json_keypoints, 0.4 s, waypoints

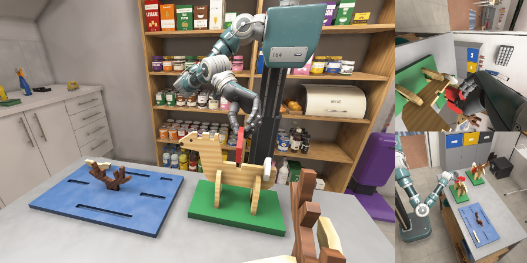R 517 -117 231, 77 2 -64, -14 98 -13, 7, tips 16 34 124, 21 58 126, 4 55 125, -12 51 122, -28 52 110. Base. Camera 959 -106 425, -87 -27 -41, -29 96 0
{"arm": {"points": [424.8, -119.5, 307.1, 519.1, -129.8, 232.4, 515.4, -103.4, 229.0], "thumb": [16.1, 34.3, 124.0], "index": [21.1, 57.6, 125.8], "middle": [4.2, 54.7, 125.5], "ring": [-12.0, 51.3, 121.8], "little": [-28.1, 51.6, 109.6]}, "base": [0.0, 0.0, 0.000]}

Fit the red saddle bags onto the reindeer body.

{"arm": {"points": [424.9, -119.1, 285.1, 518.9, -125.5, 210.1, 516.0, -105.9, 207.5], "thumb": [14.2, 50.4, 118.9], "index": [20.0, 47.3, 122.3], "middle": [4.7, 49.3, 122.6], "ring": [-11.6, 48.5, 120.6], "little": [-28.0, 51.6, 109.6]}}
